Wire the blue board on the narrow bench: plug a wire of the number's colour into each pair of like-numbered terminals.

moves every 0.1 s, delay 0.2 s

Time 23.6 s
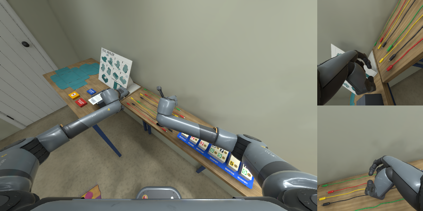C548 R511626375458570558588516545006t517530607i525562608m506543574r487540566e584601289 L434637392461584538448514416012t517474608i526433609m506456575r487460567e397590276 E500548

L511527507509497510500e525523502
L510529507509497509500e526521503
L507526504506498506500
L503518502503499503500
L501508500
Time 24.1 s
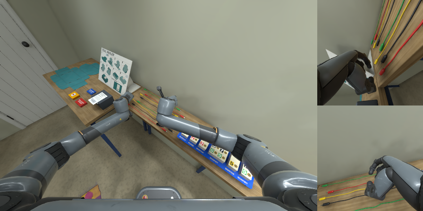C548 R511626375458570558588516545009t517528607i526564608m506544575r487540567e584601289 L439648396447571546450518415014t517475608i526432609m506456575r487460567e408601277 E500548

L500503499
R499500500 L499500500
R500500500 L500500500
Re502497501
L501501500
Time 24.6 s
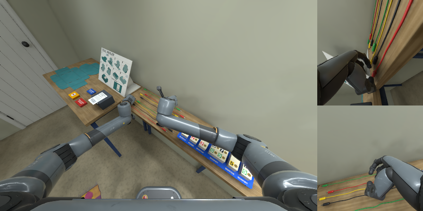C548 R511626375458570558588516545009t517528607i526564608m506544575r487540567e584601289 L439653397445568548451519415014t517475608i526432609m506456575r487460567e412603277 E500548

L500502500
L500503500
L500503500
L500503500
L500503500
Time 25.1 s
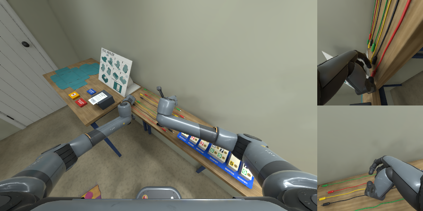C548 R511626375458570558588516545009t517528607i526564608m506544575r487540567e584600289 L440654397445568548451519415014t517475608i526432609m506456575r487460567e412604277 E500548

L500503500
L499503500
L499504500
L500500500
L499499500
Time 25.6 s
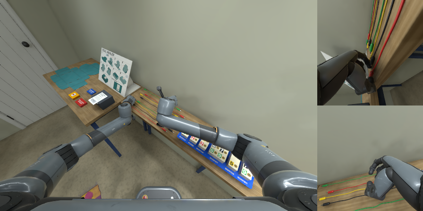C548 R511626375458569558588516545009t517528607i526564608m506544575r487540567e584600289 L440655397445568548451519415014t517475608i526432609m506456575r487460567e413604278 E500548

Lt501500500
hold
hold
hold
L500499499
L500497498
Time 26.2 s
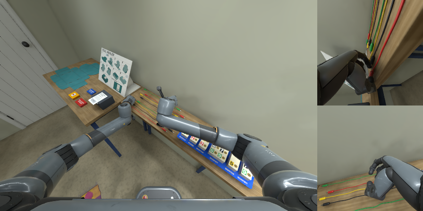C548 R511626375458570558588516545009t517528607i526564608m506544575r487540567e584600289 L439655397445568548451519415014t517475607i526432609m506456575r487460567e413604277 E500548

L500497498
L500498498
L500500498
hold
L501500500
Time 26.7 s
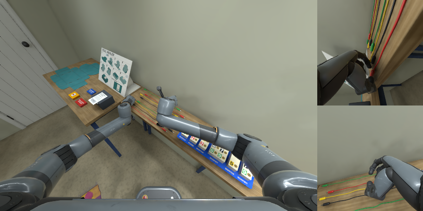C548 R511626375458570558588516545009t517528607i526564608m506544575r487540567e584600289 L439654396445568548451519415014t517475607i526432609m506456575r487460567e412604277 E500548

hold
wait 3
L500502500
L500503500
L500504499
L500504499
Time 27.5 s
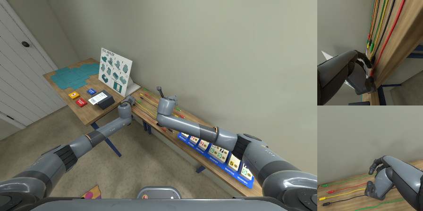C548 R511626375458570558588516545009t517528607i526564608m506544575r487540567e584600289 L440655396445568548451519415014t517475607i526432609m506456575r487460567e412604277 E500548

L499504500
L499504500t501496501i500506500
hold
hold
Lt501497500i500506500
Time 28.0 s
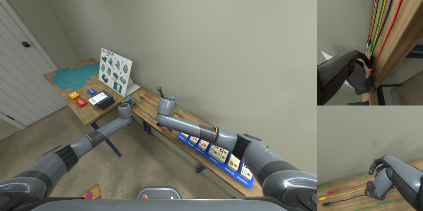C548 R511626375458569558588516545009t517528607i526564608m506544575r487540567e584600290 L440655396445568548451520415011t517473608i526434609m506456575r487460567e413604277 E500548

hold
Li499506500
L498504499t500498500i500506499
Lt500498500i500506499
Lt500497500i500506500
